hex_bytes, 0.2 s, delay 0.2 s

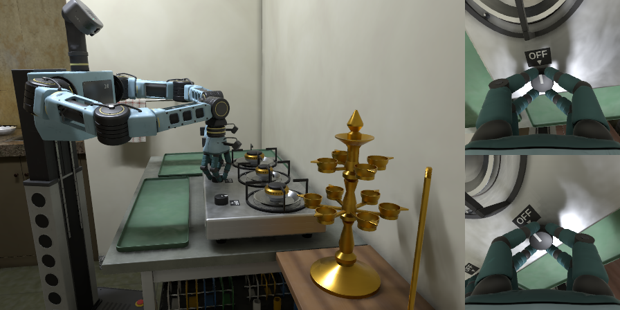R -56 342 1053, -1 100 0, -56 -1 -83, 7, tips 21 -11 128, 19 12 130, -19 12 129, -19 -16 130. L -74 335 1242, 0 100 0, -7 0 -100, 8, tips 20 10 129, 19 -14 130, -19 -13 130, -19 12 129. Base. Camera 1302, 0 25 97, 100 2 0

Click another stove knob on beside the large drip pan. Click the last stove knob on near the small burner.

800800800800800800FF0800800800800800800800800800800800800800800800800800800FFF800800800800800800800800800800800800800800800
